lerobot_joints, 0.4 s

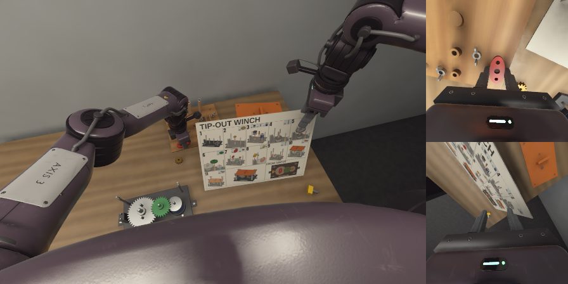R joints 129 70 -127 117 -84 11 75, 408 -335 1173, 0 0 -100, 86 -51 0, 44. L joints 68 -5 -117 31 -58 9 60, 561 47 872, 0 0 -100, -96 -28 0, 33. Torso joints 919. Base. Head -10 60. Camera 122 -14 1613, 49 -8 -87, -17 -98 0
{"right_j1.pos": 128.7, "right_j2.pos": 69.7, "right_j3.pos": -127.4, "right_j4.pos": 117.3, "right_j5.pos": -83.6, "right_j6.pos": 10.5, "right_j7.pos": 74.7, "right_grip.pos": 40, "left_j1.pos": 68.3, "left_j2.pos": -5.5, "left_j3.pos": -117.3, "left_j4.pos": 30.6, "left_j5.pos": -57.9, "left_j6.pos": 8.6, "left_j7.pos": 60.4, "left_grip.pos": 30, "t1.pos": 919.2, "forward.pos": 0.0, "left.pos": 0.0, "turn_left.pos": 0.0, "pan.pos": -10.0, "tilt.pos": 60.0}

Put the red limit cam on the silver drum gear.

{"right_j1.pos": 128.7, "right_j2.pos": 69.7, "right_j3.pos": -127.4, "right_j4.pos": 117.3, "right_j5.pos": -83.6, "right_j6.pos": 10.6, "right_j7.pos": 74.8, "right_grip.pos": 40, "left_j1.pos": 69.2, "left_j2.pos": -4.1, "left_j3.pos": -116.4, "left_j4.pos": 33.3, "left_j5.pos": -58.4, "left_j6.pos": 7.6, "left_j7.pos": 61.1, "left_grip.pos": 0, "t1.pos": 919.3, "forward.pos": 0.1, "left.pos": 0.0, "turn_left.pos": 0.0, "pan.pos": -10.0, "tilt.pos": 60.0}
